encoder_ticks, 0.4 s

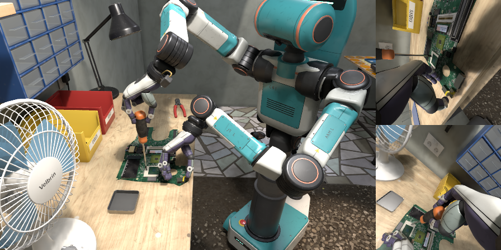R joints 139 25 -126 93 92 -86 104, 593 -162 1082, -2 -1 -100, 68 -74 0, 25, tips 16 25 122, 24 63 123, 6 66 122, -8 28 64, -17 31 57. L joints 70 9 -68 103 26 -101 10, 542 -58 906, 32 50 -80, -66 72 19, 45, tips 15 -17 122, 20 -76 123, 4 -78 123, -13 -78 120, -27 -80 107. Torso joints 329. Camera 917 402 1455, -57 -63 -53, -74 67 0
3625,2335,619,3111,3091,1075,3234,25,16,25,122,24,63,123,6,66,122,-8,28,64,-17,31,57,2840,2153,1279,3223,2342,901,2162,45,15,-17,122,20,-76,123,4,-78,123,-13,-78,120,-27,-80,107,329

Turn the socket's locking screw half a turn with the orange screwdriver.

3627,2454,652,3200,3020,1240,2944,10,15,45,115,22,53,120,5,55,118,-8,28,64,-16,31,58,2839,2153,1277,3220,2343,902,2161,46,15,-17,122,21,-80,123,4,-77,123,-13,-78,120,-27,-80,107,330
